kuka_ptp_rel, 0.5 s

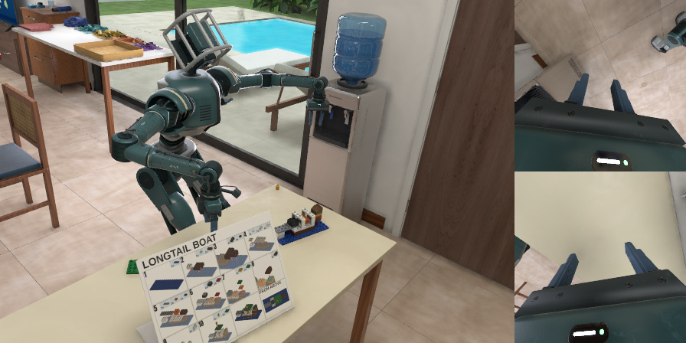R joints 72 85 -80 97 88 -83 -28, 393 -490 104, 0 0 -100, 66 -76 0, 86. L joints 72 74 -66 79 84 -96 -55, 450 520 156, -1 0 -100, -86 -51 0, 41. Torso joints 325. Base. Camera 989 -1588 967, -33 82 -46, 92 40 6

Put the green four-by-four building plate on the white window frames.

R: PTP_REL {A1 0.77, A2 14.47, A3 -5.09, A4 -2.85, A5 4.56, A6 4.86, A7 -11.84}
L: PTP_REL {A1 0.17, A2 -0.02, A3 0.06, A4 -0.02, A5 -0.01, A6 -0.23, A7 0.00}
SET_torso({t1 -1.5})
